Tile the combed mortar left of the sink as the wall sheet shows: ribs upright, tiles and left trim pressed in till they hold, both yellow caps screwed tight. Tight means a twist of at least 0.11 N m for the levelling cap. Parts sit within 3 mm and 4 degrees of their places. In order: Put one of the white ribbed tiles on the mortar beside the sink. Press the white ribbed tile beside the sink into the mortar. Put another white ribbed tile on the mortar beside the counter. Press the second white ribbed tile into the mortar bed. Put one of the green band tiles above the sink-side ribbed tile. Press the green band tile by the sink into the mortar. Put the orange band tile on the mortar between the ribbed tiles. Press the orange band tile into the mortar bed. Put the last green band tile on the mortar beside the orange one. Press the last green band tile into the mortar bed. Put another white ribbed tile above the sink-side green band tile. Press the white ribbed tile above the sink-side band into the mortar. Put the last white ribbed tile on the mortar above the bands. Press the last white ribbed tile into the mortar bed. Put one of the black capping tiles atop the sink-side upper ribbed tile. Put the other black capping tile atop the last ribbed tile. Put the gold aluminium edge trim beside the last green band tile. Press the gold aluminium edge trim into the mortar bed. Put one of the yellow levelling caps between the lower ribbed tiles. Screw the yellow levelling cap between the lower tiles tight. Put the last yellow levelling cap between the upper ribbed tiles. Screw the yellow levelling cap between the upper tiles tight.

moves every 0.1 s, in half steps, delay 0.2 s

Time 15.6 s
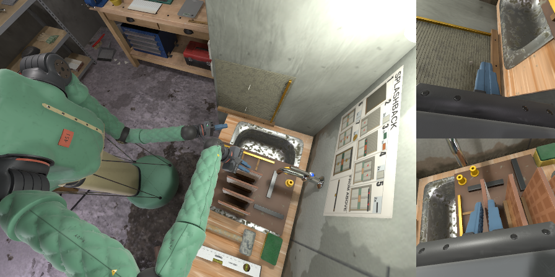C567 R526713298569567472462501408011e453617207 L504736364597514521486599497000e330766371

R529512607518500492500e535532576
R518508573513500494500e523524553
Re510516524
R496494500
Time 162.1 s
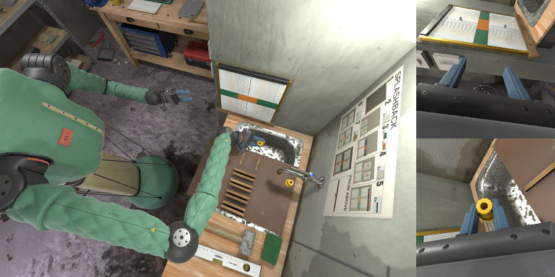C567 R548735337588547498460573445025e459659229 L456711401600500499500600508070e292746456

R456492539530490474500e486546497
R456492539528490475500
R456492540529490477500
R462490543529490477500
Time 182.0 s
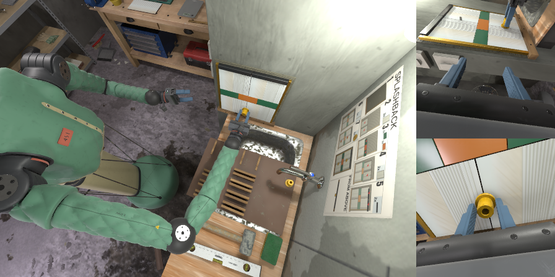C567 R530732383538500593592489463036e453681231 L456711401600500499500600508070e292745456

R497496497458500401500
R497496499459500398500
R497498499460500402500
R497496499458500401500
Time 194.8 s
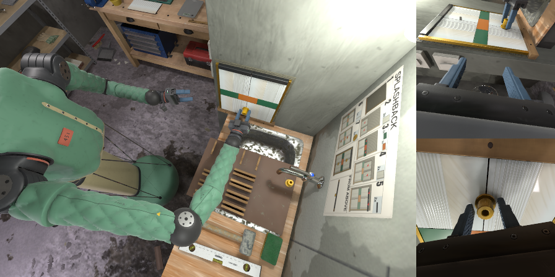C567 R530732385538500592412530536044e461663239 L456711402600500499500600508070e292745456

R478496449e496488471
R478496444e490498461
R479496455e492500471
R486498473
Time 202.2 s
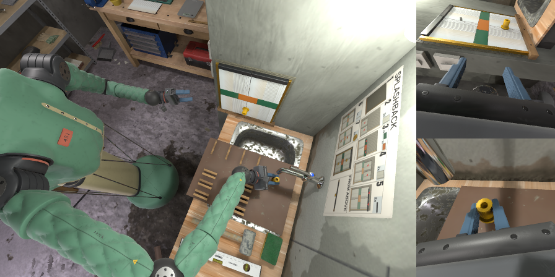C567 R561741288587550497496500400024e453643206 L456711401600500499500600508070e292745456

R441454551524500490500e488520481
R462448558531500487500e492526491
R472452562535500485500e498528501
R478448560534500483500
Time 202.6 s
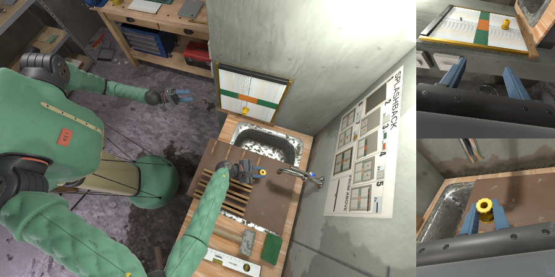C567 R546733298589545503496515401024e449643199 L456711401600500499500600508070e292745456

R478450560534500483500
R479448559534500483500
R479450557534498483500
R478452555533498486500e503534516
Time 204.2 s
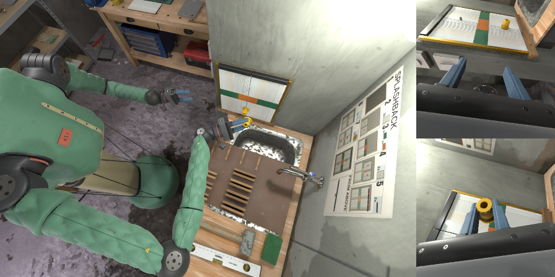C567 R528691348597486521521590462024e451671214 L456711401600500499500600508070e292745456

R498458588528500488500e523528599
R508468590519500490500e521522600
R514478579513500494500e517516591
R517490560506500498500e511510571
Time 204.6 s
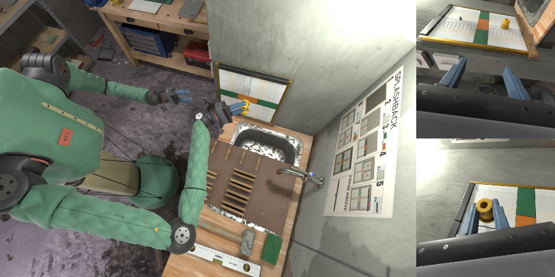C567 R527682366595473516530594483024e454677231 L456711402600500499500600508070e292745456

R510494528e507502541
R500496504
hold
hold
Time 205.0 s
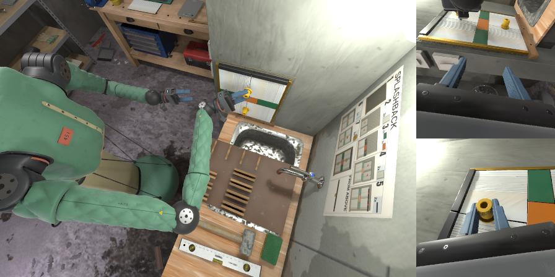C567 R530681377594470515532594487024e457679245 L456711402600500499500600508070e292745456

hold
hold
hold
R498496494
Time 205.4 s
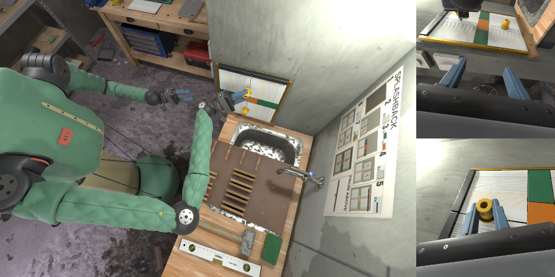C567 R530681377594470515532594487024e457679246 L456711401600500499500600508070e292745456

hold
hold
R497496497
hold
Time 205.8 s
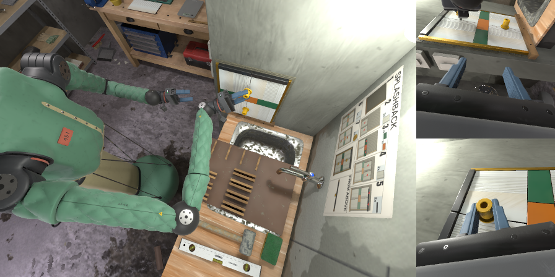C567 R530681377594470515532594487024e457679245 L456711402600500499500600508070e292745456

R498496501
R501496506
R501496508
R503496507
R503496507502498499500
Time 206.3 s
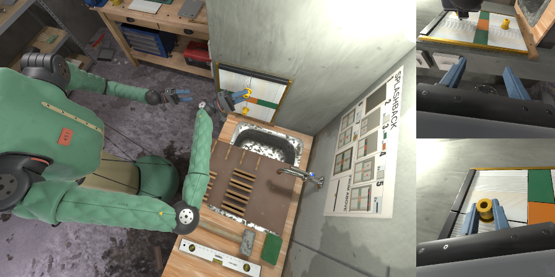C567 R530680378594470515532594487024e457679246 L456711402600500499500600508070e292745456

R501494508
R501496506
R499496503
hold
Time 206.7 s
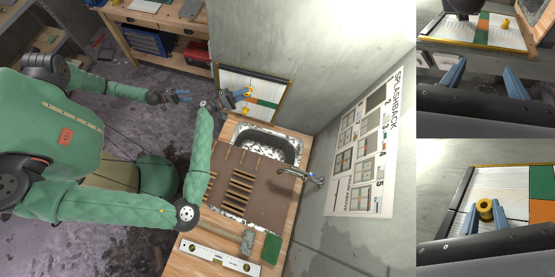C567 R531680380594470516532594487024e457679248 L456711402600500499500600508070e292745456

hold
R497496499506498515500
R497498499513498531500e499504503
R497498499517498534500
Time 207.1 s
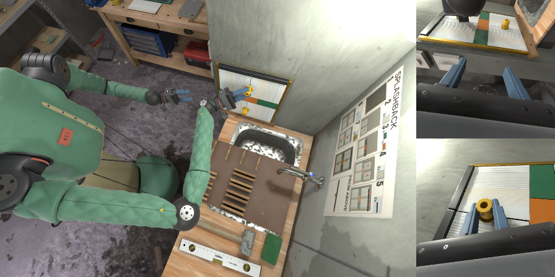C567 R531680380595471515531594488024e457679249 L456711401600500499500600508070e292745456

R497498499516498532500
R497498499516498532500
R497498499516498532500
R497498499517500534500e501502506
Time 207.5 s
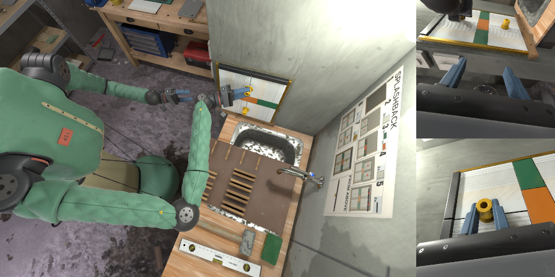C567 R531681380599497514504600498024e457681248 L456711402600500499500600508070e292745456

R497498499517500534500
R497498499516498532500
R497496499515500530500
R497496499510500519500
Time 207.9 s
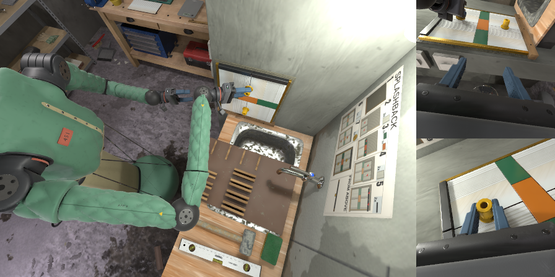C567 R531682380596522515477597509024e457681248 L456711401600500499500600508070e292745456

R497494499504500505516
hold
R497494497
hold
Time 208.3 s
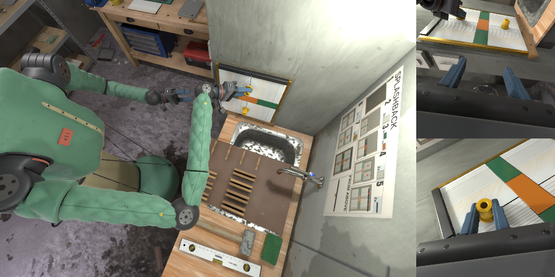C567 R531682380593533516465592514024e456682249 L456711401600500499500600508070e292745456

hold
hold
R498496494499498498500
R498496496499488492500
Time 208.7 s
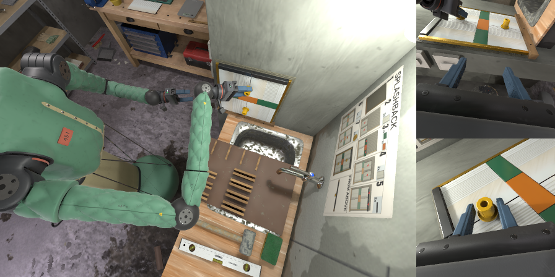C567 R531682381593532516465593515040e456682249 L456711402600500499500600508070e292745456

R499496498500476485500
R500496500500472480500e494494455
R499494498498470479500
R498494501498468479500
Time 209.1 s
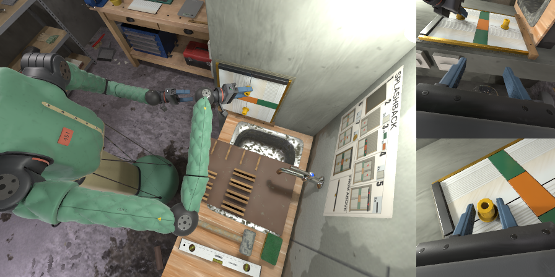C567 R531682380593525527471595511040e456682244 L456711402600500499500600508070e292745456

R496496502498468481500
R496496500498470481500
R496496500498470479500
R497498499496470480500
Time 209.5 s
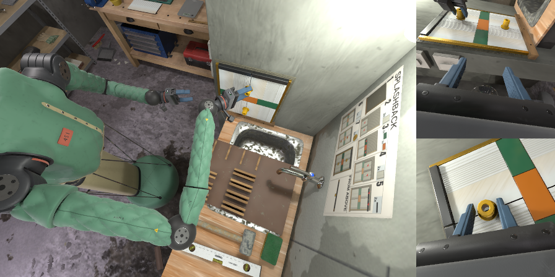C567 R531681381587512547484599504040e454680234 L456711401600500499500600508070e292745456

R496496500497468482500
R496494500495468483500
R496494500493470483500
R495494498493470483500
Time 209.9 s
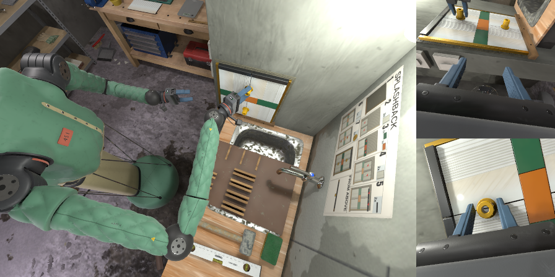C567 R531681382575502566498600499040e452680226 L456711401600500499500600508070e292745456

R495496498493470483500
R495496498491468484500
R497498497489470485500
R495496498489470485500
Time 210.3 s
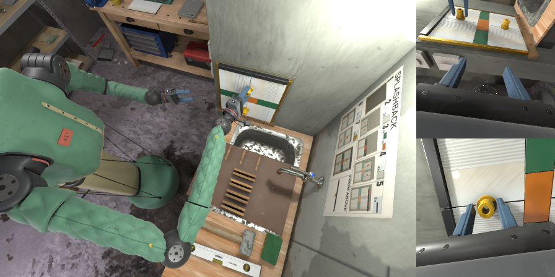C567 R530681382558498581511599494040e450679221 L456711401600500499500600508070e292745456

R495498498490472487500
R495496498494482492500
R497496497
R497496499500498500500
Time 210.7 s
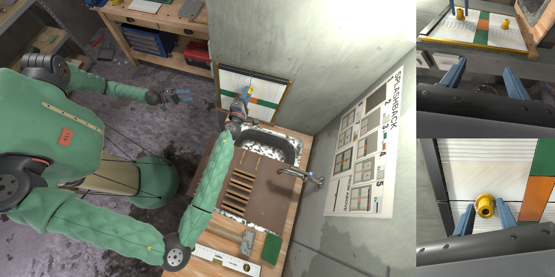C567 R530681382540500592523597490040e450677219 L456711401600500499500600508070e292745456

hold
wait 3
R497496497
R496496495
hold
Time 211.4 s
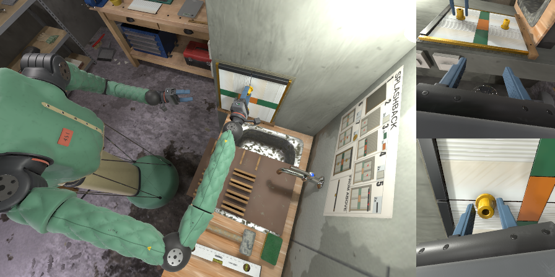C567 R530681382538500592524597490040e450677219 L456711401600500499500600508070e292745456

hold
hold
R498496501494500485497
R499496503488500472500
R498496501492500477500
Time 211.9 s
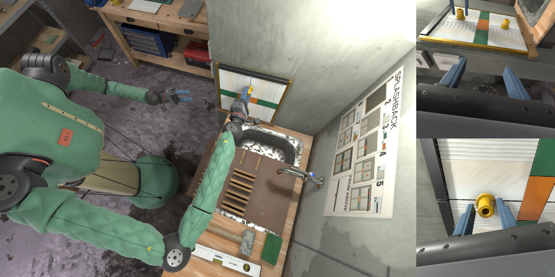C567 R529681382538500592524597490040e450677219 L456711401600500499500600508070e292745456

hold
R498498496499500498500
R498496496
R498496496500500500482
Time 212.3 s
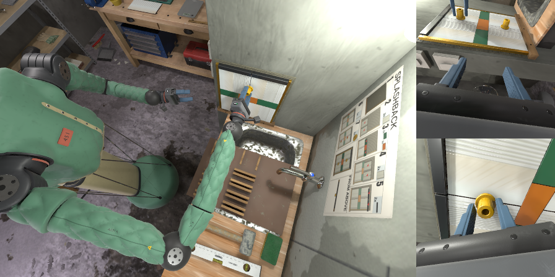C567 R530681382538499592537592485037e450678219 L456711402600500499500600508070e292745456

hold
R497496499
hold
R497496499500500500492
hold
R497496499509500522500
R497496499526500561500
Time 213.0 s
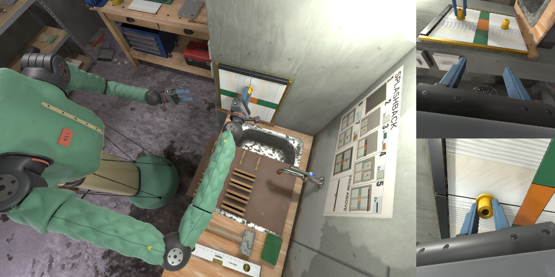C567 R530681382538500592537592485024e450677219 L456711401600500499500600508070e292745456

R497496499537500586500
R497496499541500596500
R497496499541500596500
R497496499540500594500
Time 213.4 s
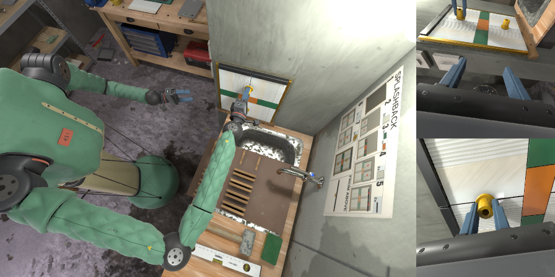C567 R530681382538500592499600501024e450677219 L456711401600500499500600508070e292745456

R497494499540500594500
R497494499541500596500
R497494499540498594500
R499494498543498595504
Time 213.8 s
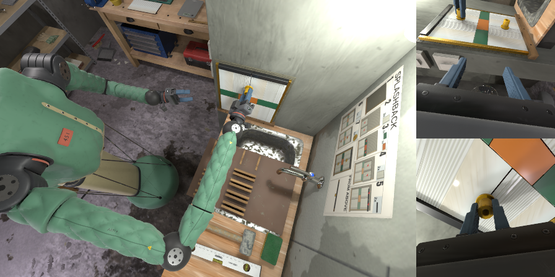C567 R530681382539500592433569528024e450677219 L456711401600500499500600508070e292745456

R499494498543500595500
R499494498540500594500
R499494498540500594500
R499494498541500591500
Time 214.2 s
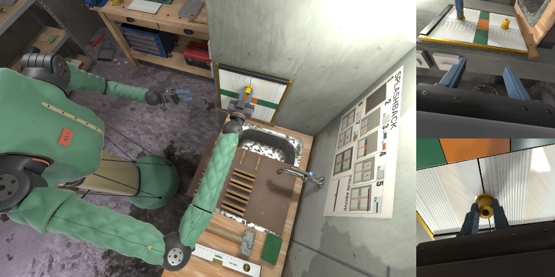C567 R530681383538500592408497538024e450677219 L456711402600500499500600508070e292745456

R499494498542500593500
R499494498540500594500
R499494498540500594500
R499494498542500593500
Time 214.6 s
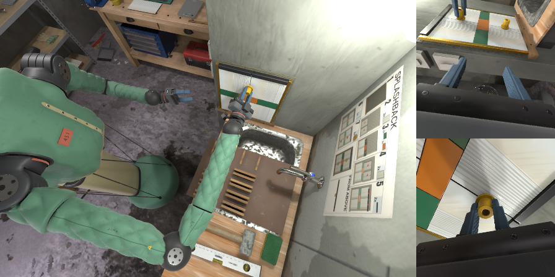C567 R530681383538500592437426526024e451677219 L456711402600500499500600508070e292745456

R499496498541500591500
R497496499541500596500e518456506
R497496499531500572514
R497496499514500533513
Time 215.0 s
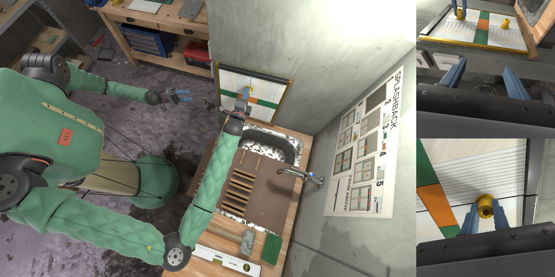C567 R530681383538500592504400498024e451675219 L456711402600500499500600508070e292745456

hold
hold
hold
hold
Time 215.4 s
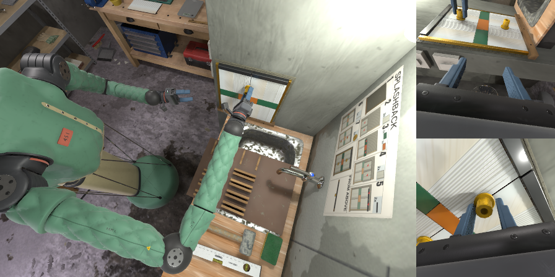C567 R530681383538500593537408485038e453671219 L456711401600500499500600508070e292745456

R493496499492502475500
R493496499475502437500
R494498501461500410500
R496494500458500401500
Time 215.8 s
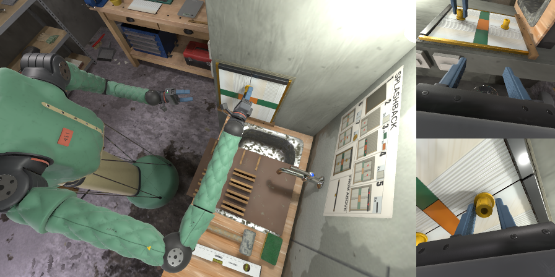C567 R530681382538500592524403490037e452674219 L456711402600500499500600508070e292745456

R496496500458500401500
R496498500458500403500
R497496497458502403500
R497496497458502403500
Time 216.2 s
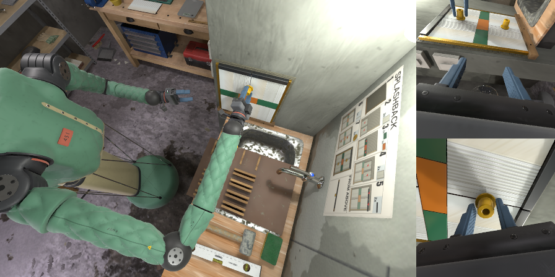C567 R530681383538500592451415520037e451676220 L456711401600500499500600508070e292745456

R497496497458500403500
R497496497458500403500
R497498497458500401500
R497496499458500403500
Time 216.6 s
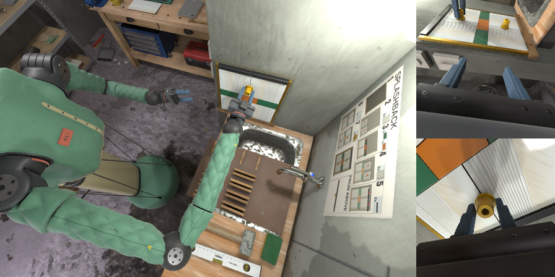C567 R530681383538500592409481538037e451677220 L456711401600500499500600508070e292745456

R499496498460500402500
R498498496459500400500
R497498497458500403500
R497496497458502403500
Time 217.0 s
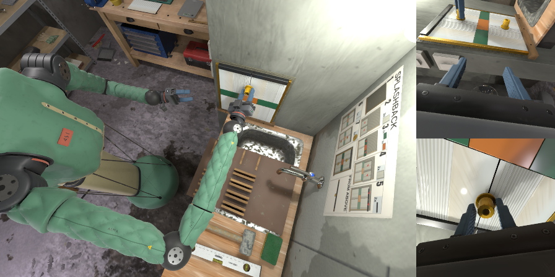C567 R530681383538499592425559531037e451677220 L456711401600500499500600508070e292745456

R498496496458502403500
R498496496458500401500
R497496499458500403500
R497498499458500403500
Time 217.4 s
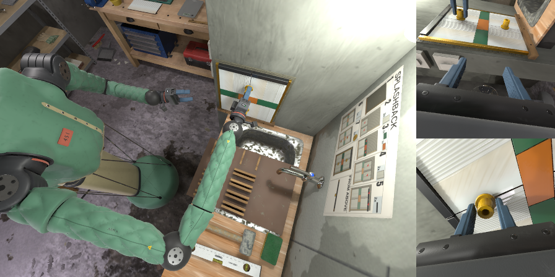C567 R530681383538500592489599505037e450677220 L456711401600500499500600508070e292745456

R497496499460500402500
R498496496460500402500
R498496496459502404500
R498494496458502401500
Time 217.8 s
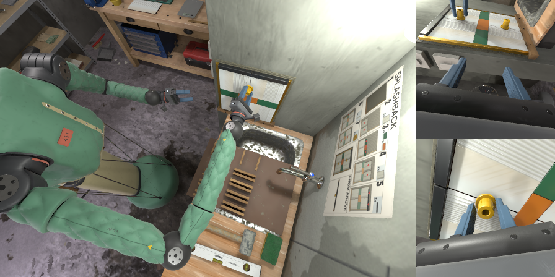C567 R530681383538500592560576476037e450678220 L456711401600500499500600508070e292745456

R497496497468500425500
R497498497486500467500
hold
R496494500
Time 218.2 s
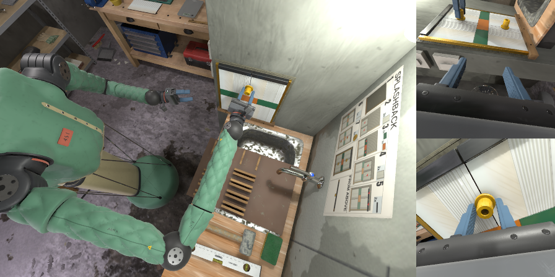C567 R530681383539500592591519462037e451677220 L456711401600500499500600508070e292745456

R496494500500500500482
hold
hold
hold
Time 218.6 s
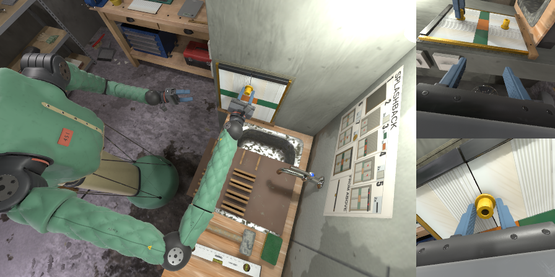C567 R530681383539500592591518462027e451677220 L456711401600500499500600508070e292745456

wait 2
R499496498518500542490
R499496498536500585500
R499496498542500597500
R497496499542500599500
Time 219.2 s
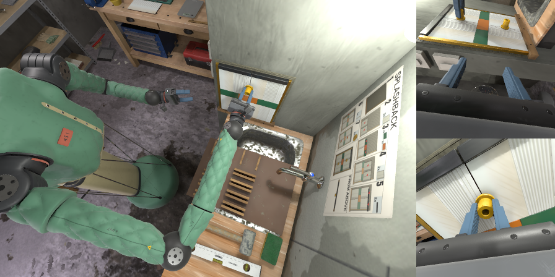C567 R530681383539500592588531463025e451677220 L456711401600500499500600508070e292745456

R497496499543500601500
R497496499545500600500
R497496499545500600500
R497496499542498597500
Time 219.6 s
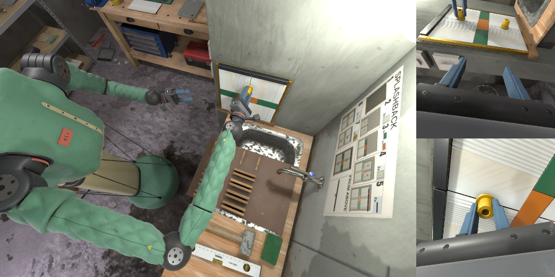C567 R530681383539500592540590483025e451677220 L456711401600500499500600508070e292745456

R497496499542498599500
R497496499544500599500
R497494499542500597500
R497494499542498597500
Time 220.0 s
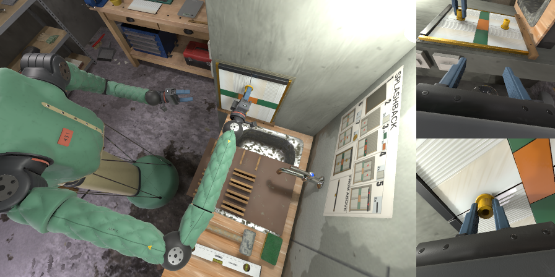C567 R530681383538500592464592515025e451677220 L456711401600500499500600508070e292745456

R497494499544500597500
R499494498544500599500
R499494498544500599500
R499494498543500595500
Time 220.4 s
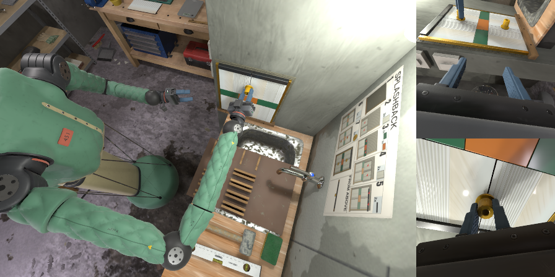C567 R530681383539500592414535536025e451677220 L456711401600500499500600508070e292745456

R499494498544500599500
R499494498544500599500
R499494498543500595500
R499494498542500597500
